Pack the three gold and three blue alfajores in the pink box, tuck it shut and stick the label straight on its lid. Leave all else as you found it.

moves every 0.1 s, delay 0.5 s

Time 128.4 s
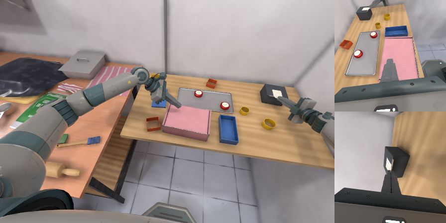C551 R664659401490535593490593465000e643606262 L514649374569572496495500400000e399606325 E510551

R461477470
R448483473
R438487477
R433490478500498500500
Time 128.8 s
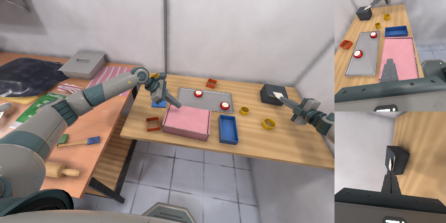C551 R662653394491535593490593464000e650600252 L514649374569572496495500400000e399606325 E510551

R431492480
R431494480
R430495481
R430495481501499500500
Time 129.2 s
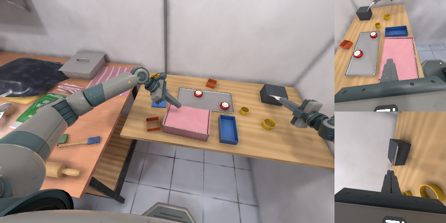C551 R651647386491535593490593464000e656592244 L514649374569572496495500400000e399606325 E510551

R430495481
R429495482
R429496483500499500500
R429497483
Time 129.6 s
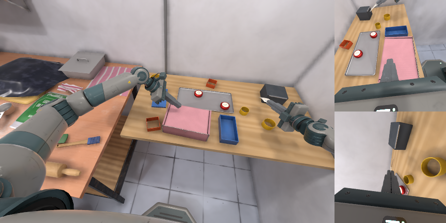C551 R630645379490535593491593464000e659585243 L514649374569572496495500400000e399606325 E510551

R429497484500499500500
R429497484
R429497484
R429498485501499500500e477529530
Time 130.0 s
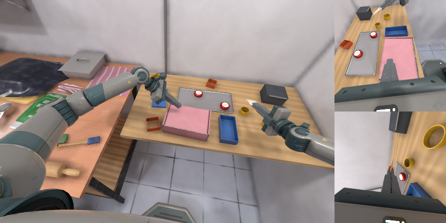C551 R608644374490534593491593465000e658586245 L514649374569572496495500400000e399606325 E510551

R429498485
R429498486
R429499486500499500500
R429499486e460536535
